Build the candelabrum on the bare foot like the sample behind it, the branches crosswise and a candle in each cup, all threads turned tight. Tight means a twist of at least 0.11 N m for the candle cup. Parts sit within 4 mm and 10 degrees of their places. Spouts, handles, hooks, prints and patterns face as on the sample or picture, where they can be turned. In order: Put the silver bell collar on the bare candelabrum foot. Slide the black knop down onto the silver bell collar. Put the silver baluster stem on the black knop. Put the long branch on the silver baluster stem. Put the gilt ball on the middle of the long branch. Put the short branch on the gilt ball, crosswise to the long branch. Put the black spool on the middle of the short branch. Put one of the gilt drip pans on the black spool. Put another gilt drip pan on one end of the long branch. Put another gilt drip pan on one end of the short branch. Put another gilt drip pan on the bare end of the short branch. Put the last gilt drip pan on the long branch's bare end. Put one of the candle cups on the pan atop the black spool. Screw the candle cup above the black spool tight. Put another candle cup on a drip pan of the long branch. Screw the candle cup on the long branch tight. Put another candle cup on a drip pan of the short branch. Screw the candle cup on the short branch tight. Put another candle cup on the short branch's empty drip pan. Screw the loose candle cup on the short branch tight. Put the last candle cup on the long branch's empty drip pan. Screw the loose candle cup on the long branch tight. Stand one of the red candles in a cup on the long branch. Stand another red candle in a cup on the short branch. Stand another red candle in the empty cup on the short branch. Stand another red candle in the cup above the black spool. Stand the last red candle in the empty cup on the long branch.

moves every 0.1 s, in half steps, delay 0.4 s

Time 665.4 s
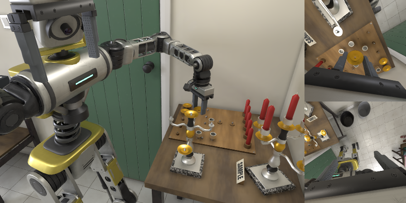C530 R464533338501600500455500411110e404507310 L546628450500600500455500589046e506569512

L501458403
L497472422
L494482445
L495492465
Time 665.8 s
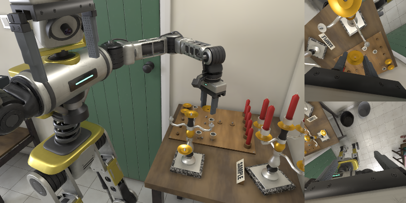C530 R464533338501600500454500411110e404508310 L550614428500600500455500589046e520566496

L496498479
L498500489
hold
hold
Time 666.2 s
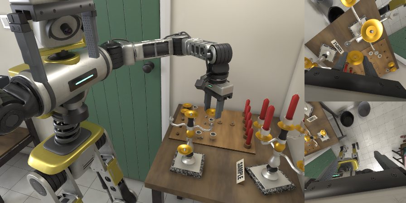C530 R464533338501600500455500411110e404507310 L549608412500600500455500589046e527564481

hold
hold
L495502484
L491504470
L489506467
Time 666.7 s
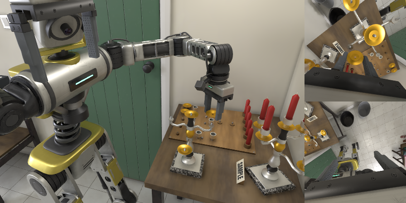C530 R464533338501600500455500411110e404507310 L549608410500600500455500589046e528564479

L492508472
L494512483
L499518494
L500518500
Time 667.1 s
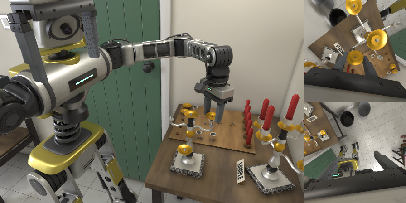C530 R464533338501600500454500411110e404507310 L547609406500600500455500589046e529564476

L500516500
L500510500
hold
hold
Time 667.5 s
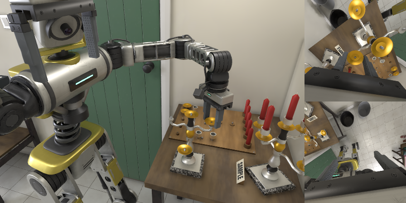C530 R464533338501600500454500411110e404507310 L546612403500600500455500589046e530566473

L500500500500500500514
hold
hold
hold
L500496500
